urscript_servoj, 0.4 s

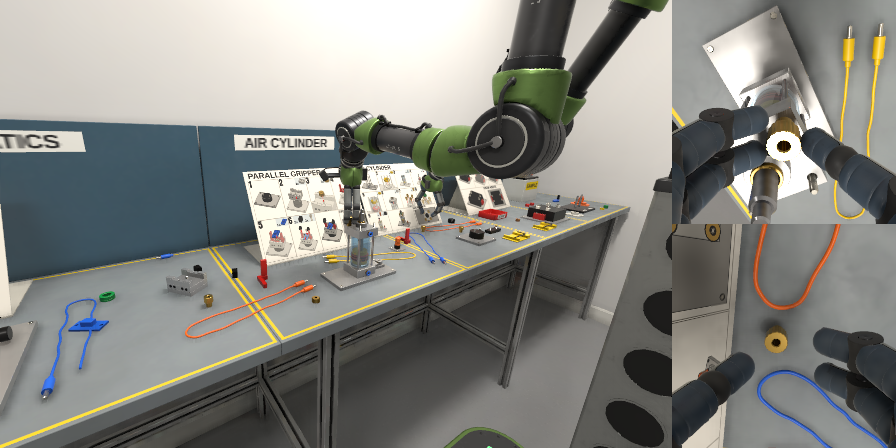R joints 12 21 56 25 -43 140, 637 -306 87, 0 0 -100, -97 -26 0, 34, tips 0 -26 145, 12 25 146, -12 25 146. L joints 5 -6 105 24 -66 142, 483 214 170, -1 0 -100, 87 -50 -1, 19, tips 0 18 144, 12 -17 146, -12 -17 146. Torso joints 837. Base. Camera -152 687 388, 79 -54 -29, -55 -83 3
servoj([0.2084, 0.3723, 0.9772, 0.4379, -0.7542, 2.4410]) # right
rq_move(186) # right
set_thumb([0.000, -0.026, 0.145]) # right
set_index([0.012, 0.025, 0.146]) # right
set_middle([-0.012, 0.025, 0.146]) # right
servoj([0.0841, -0.1063, 1.8244, 0.4107, -1.1553, 2.4762]) # left
rq_move(217) # left
set_thumb([0.000, 0.018, 0.144]) # left
set_index([0.012, -0.017, 0.146]) # left
set_middle([-0.012, -0.017, 0.146]) # left
set_torso([0.837])
set_base([0.000, 0.000, 0.0000])

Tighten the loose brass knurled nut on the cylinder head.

servoj([0.2085, 0.3734, 0.9750, 0.4381, -0.7534, 2.4404]) # right
servoj([0.0570, -0.1215, 1.8401, 0.3164, -1.0885, 2.6368]) # left
rq_move(207) # left
set_thumb([0.000, 0.020, 0.146]) # left
set_index([0.012, -0.019, 0.147]) # left
set_middle([-0.012, -0.020, 0.147]) # left
set_base([0.000, 0.000, 0.0002])
